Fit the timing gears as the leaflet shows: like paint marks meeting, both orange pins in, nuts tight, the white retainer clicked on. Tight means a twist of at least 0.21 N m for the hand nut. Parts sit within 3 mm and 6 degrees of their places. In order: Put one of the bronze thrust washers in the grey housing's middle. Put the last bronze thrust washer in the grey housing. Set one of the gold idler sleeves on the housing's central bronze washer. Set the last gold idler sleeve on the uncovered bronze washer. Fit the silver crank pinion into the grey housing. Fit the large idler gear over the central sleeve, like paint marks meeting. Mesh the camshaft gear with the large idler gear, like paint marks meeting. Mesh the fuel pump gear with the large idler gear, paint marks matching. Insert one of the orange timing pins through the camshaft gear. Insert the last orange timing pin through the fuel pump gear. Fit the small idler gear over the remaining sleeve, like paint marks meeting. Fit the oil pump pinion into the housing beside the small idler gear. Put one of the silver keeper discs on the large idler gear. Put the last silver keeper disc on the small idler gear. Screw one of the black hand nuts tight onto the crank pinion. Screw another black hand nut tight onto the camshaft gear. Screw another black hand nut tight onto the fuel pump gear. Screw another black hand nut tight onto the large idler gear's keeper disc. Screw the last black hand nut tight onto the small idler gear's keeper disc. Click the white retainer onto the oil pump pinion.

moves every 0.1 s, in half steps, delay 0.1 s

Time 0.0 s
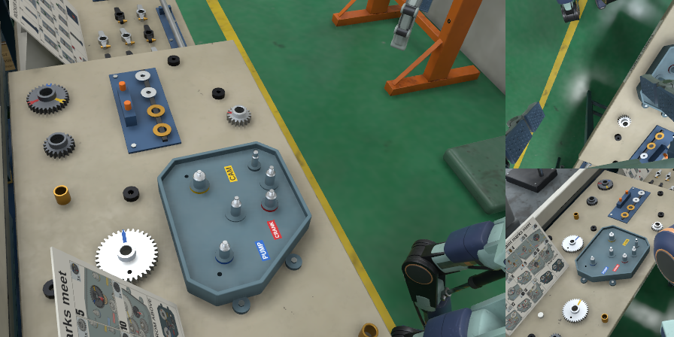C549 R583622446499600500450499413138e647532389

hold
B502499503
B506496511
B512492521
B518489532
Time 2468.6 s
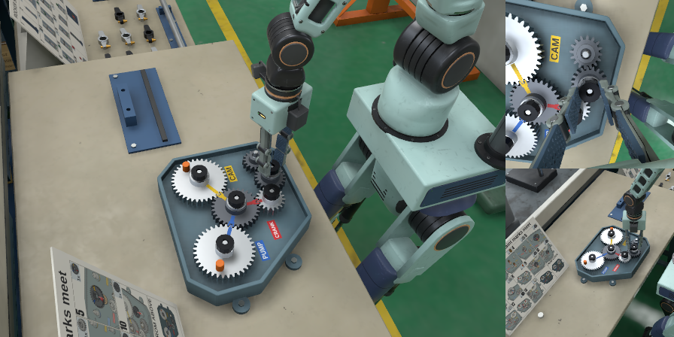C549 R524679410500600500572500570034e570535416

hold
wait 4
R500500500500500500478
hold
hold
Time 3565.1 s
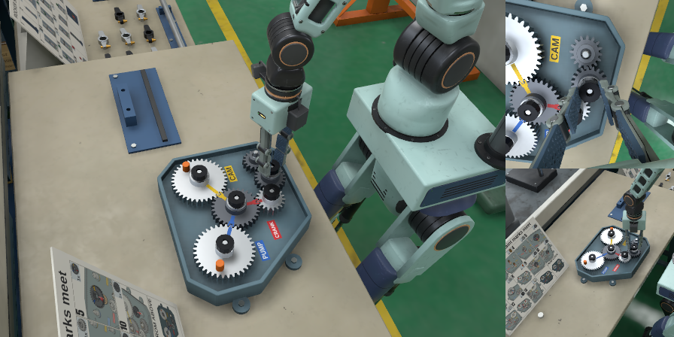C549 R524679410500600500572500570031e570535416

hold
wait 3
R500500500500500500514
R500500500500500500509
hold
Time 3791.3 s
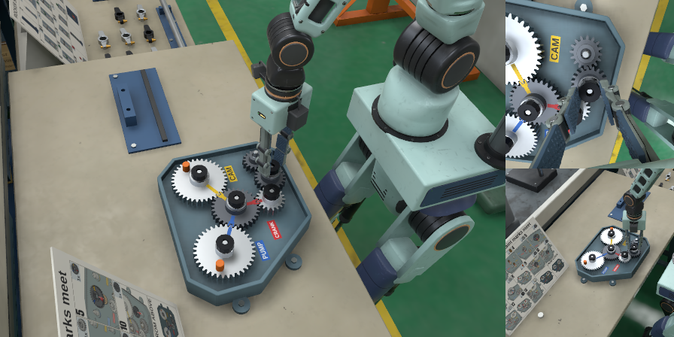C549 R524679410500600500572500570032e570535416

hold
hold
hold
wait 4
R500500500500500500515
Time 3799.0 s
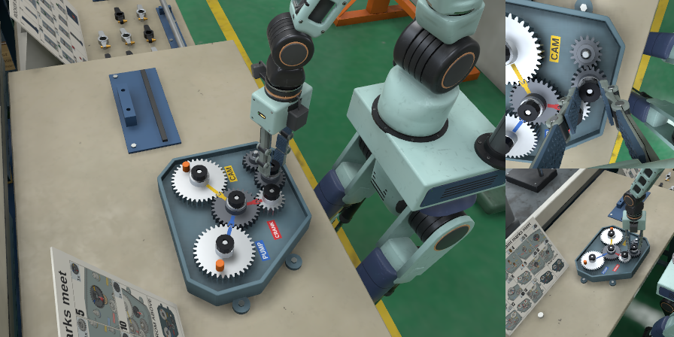C549 R524679410500600500572500570032e570535416

hold
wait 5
R500500500500500500515
R500500500500500500509
hold
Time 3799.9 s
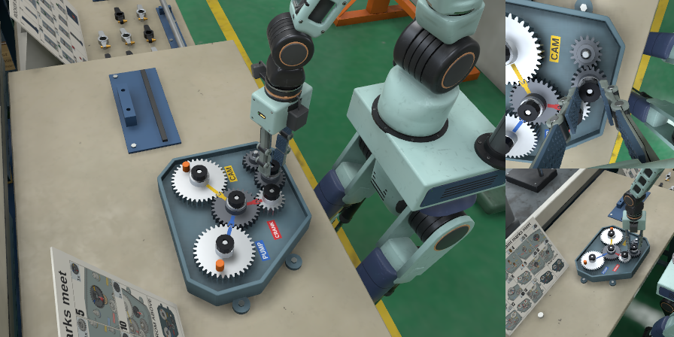C549 R524679410500600500572500570032e570535416

hold
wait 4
R500500500500500500478
hold
hold
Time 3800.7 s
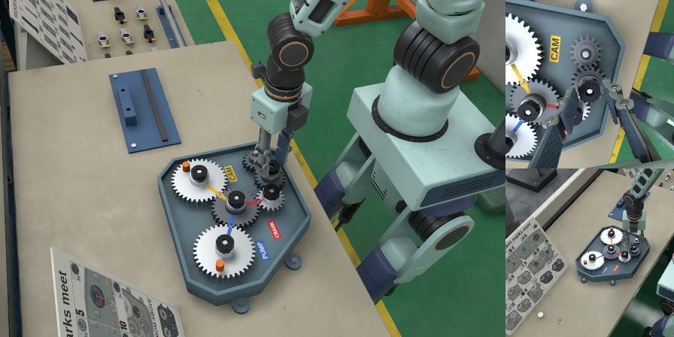C549 R524679410500600500572500570037e570535416

hold
hold
hold
hold
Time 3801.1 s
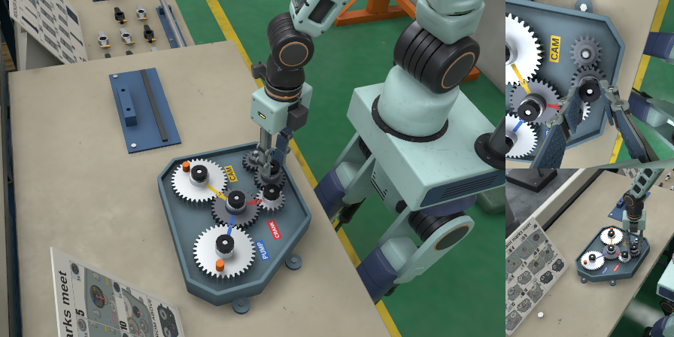C549 R524679410500600500572500570031e570535416

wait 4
R500500500500500500515
R500500500500500500509
hold
hold
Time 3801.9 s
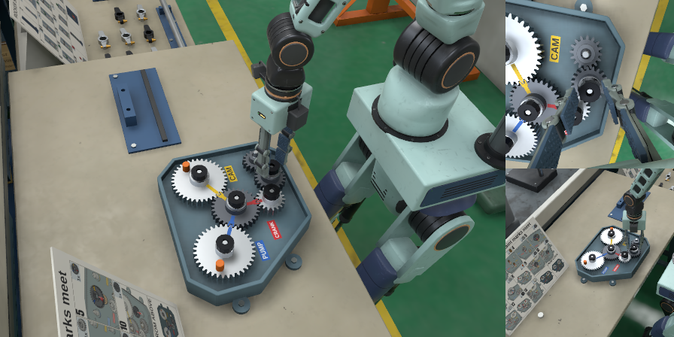C549 R524679410500600500572500570040e570535416

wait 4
R500500500500500500478
hold
hold
hold
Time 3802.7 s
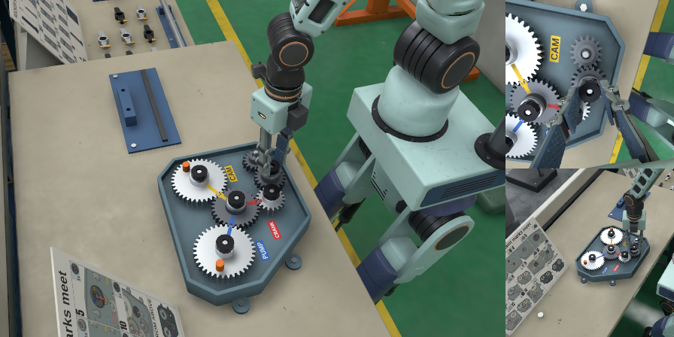C549 R524679410500600500572500570032e570535416

hold
hold
hold
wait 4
R500500500500500500515
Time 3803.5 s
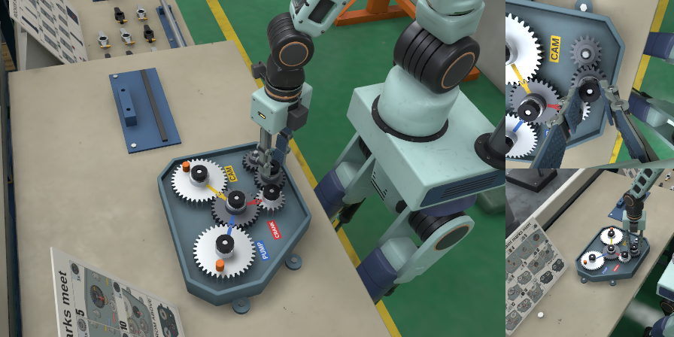C549 R524679410500600500572500570031e570535416

R500500500500500500509
hold
hold
hold
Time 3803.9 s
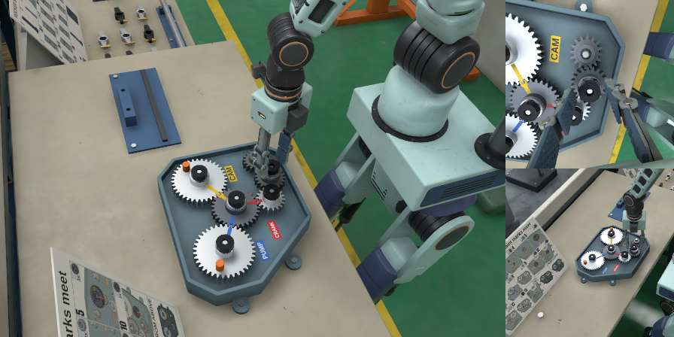C549 R524679410500600500572500570046e570535416

hold
hold
R500500500500500500505
hold
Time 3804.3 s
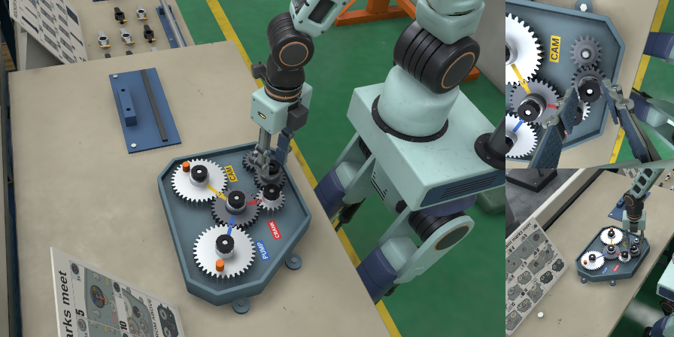C549 R524679410500600500572500570040e570535416

hold
hold
hold
R500500500500500500478
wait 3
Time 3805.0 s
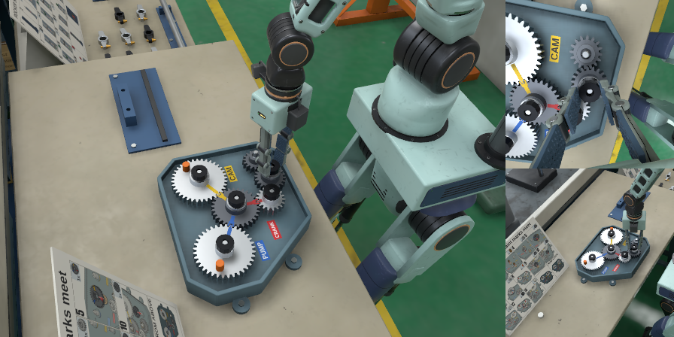C549 R524679410500600500572500570032e570535416

hold
hold
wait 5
R500500500500500500515
R500500500500500500509
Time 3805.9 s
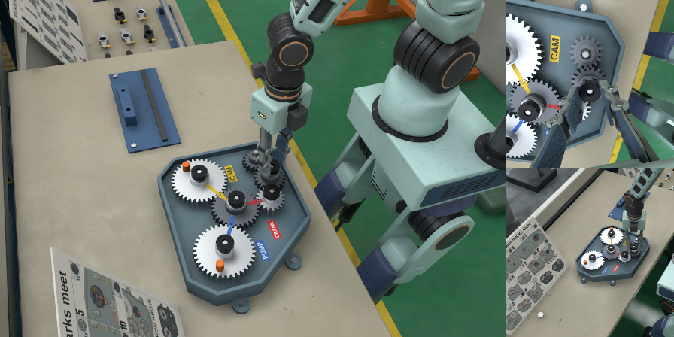C549 R524679410500600500572500570031e570535416

hold
hold
hold
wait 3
R500500500500500500478
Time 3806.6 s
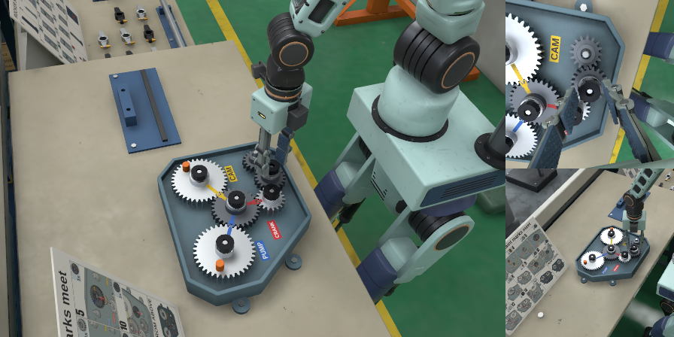C549 R524679410500600500572500570040e570535416

hold
hold
hold
hold
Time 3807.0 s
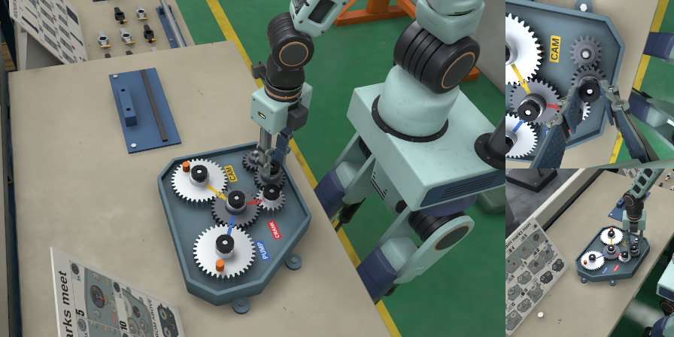C549 R524679410500600500572500570032e570535416

hold
hold
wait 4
R500500500500500500514
R500500500500500500509
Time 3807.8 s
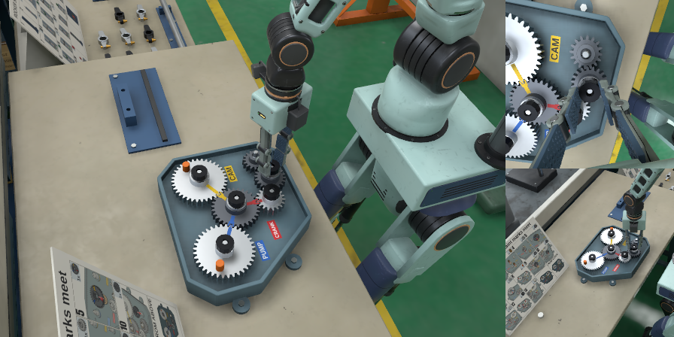C549 R524679410500600500572500570032e570535416

hold
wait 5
R500500500500500500478
hold
hold
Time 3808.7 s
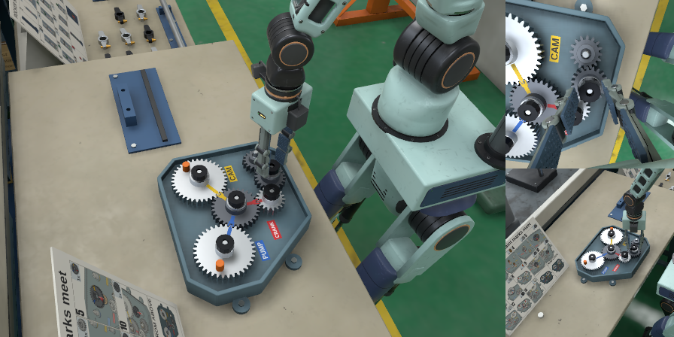C549 R524679410500600500572500570040e570535416

hold
hold
hold
hold
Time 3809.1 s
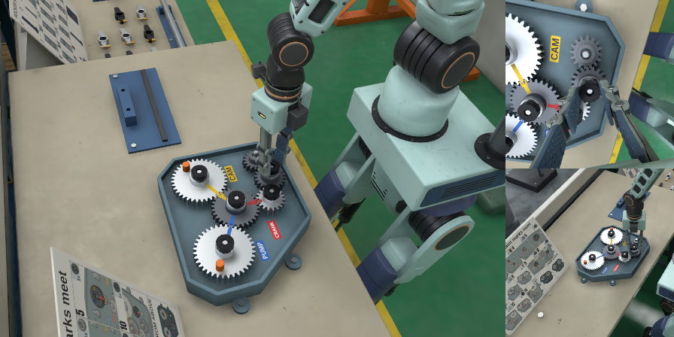C549 R524679410500600500572500570032e570535416

hold
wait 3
R500500500500500500515
R500500500500500500509
hold
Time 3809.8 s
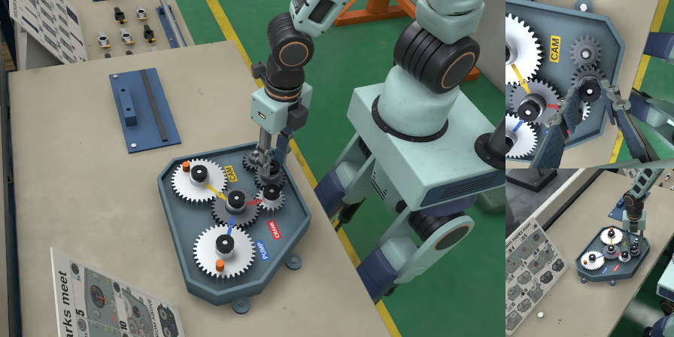C549 R524679410500600500572500570039e570535416

hold
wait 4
R500500500500500500478
hold
hold
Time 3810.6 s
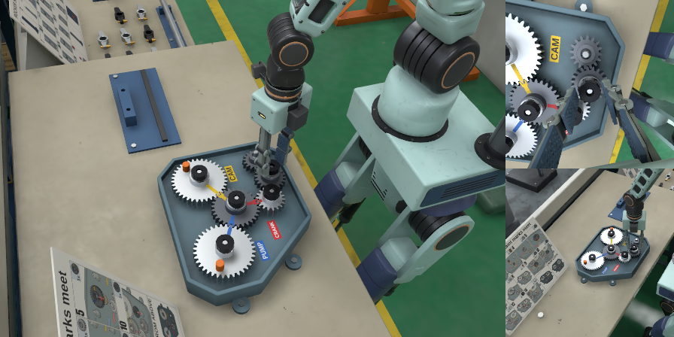C549 R524679410500600500572500570035e570535416

hold
hold
hold
hold
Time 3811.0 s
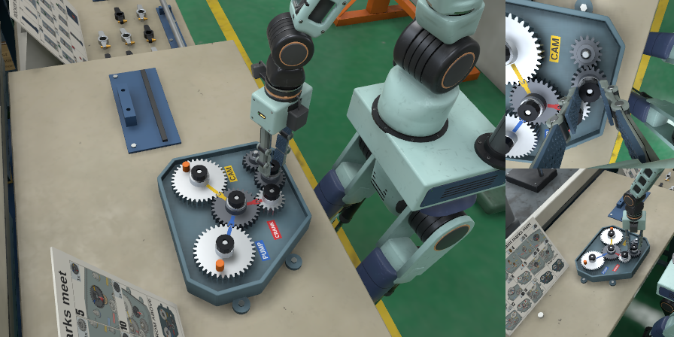C549 R524679410500600500572500570031e570535416

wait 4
R500500500500500500515
R500500500500500500509
hold
hold
hold
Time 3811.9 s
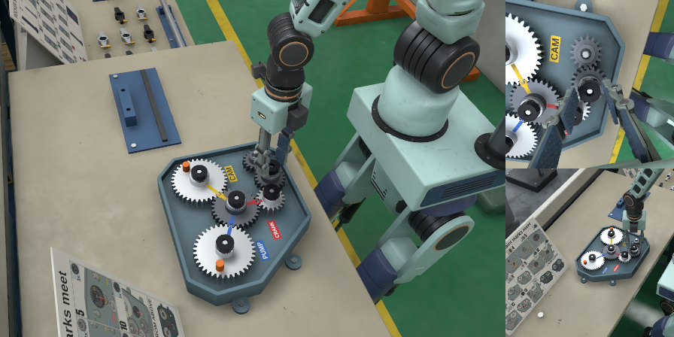C549 R524679410500600500572500570040e570535416

hold
hold
hold
R500500500500500500478
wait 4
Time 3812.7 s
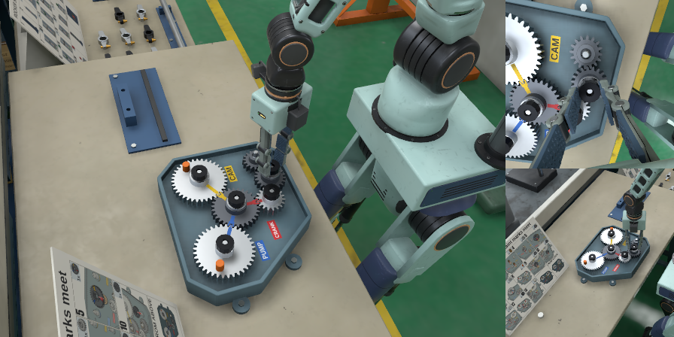C549 R524679410500600500572500570032e570535416

hold
hold
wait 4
R500500500500500500515
R500500500500500500509
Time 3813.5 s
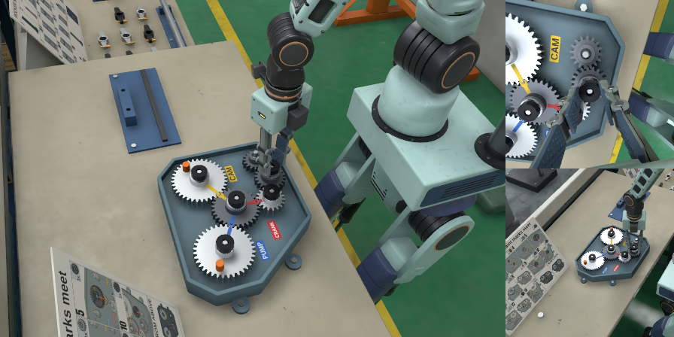C549 R524679410500600500572500570031e570535416

hold
hold
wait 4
R500500500500500500478
hold
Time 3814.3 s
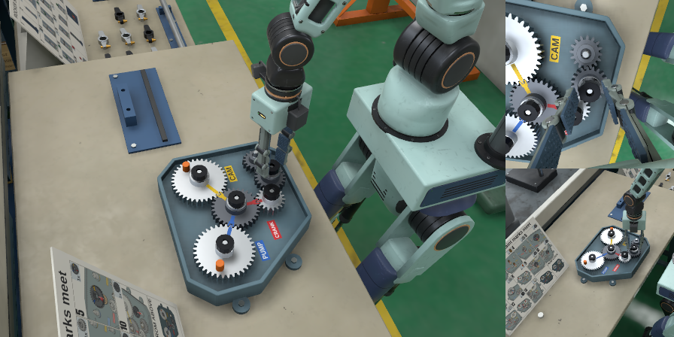C549 R524679410500600500572500570040e570535416

hold
hold
hold
hold
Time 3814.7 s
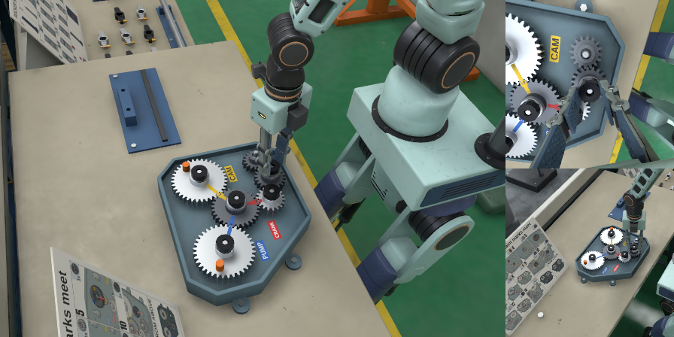C549 R524679410500600500572500570032e570535416

hold
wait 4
R500500500500500500515
R500500500500500500509
hold
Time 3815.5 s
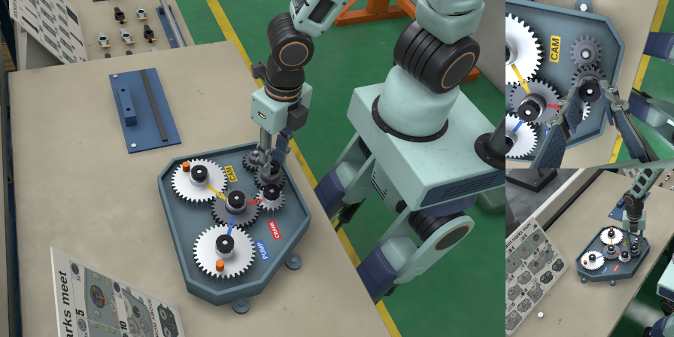C549 R524679410500600500572500570032e570535416

hold
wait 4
R500500500500500500478
hold
hold
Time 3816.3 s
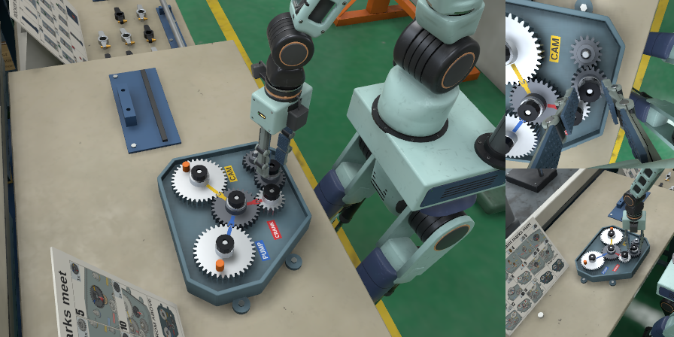C549 R524679410500600500572500570038e570535416

hold
hold
hold
hold
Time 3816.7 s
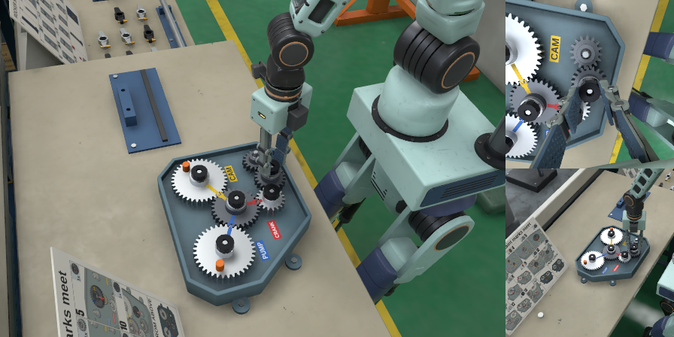C549 R524679410500600500572500570031e570535416

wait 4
R500500500500500500515
R500500500500500500509
hold
hold
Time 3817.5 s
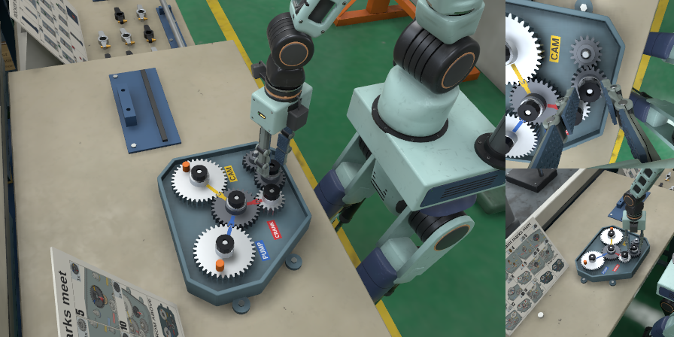C549 R524679410500600500572500570043e570535416

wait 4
R500500500500500500478
hold
hold
hold
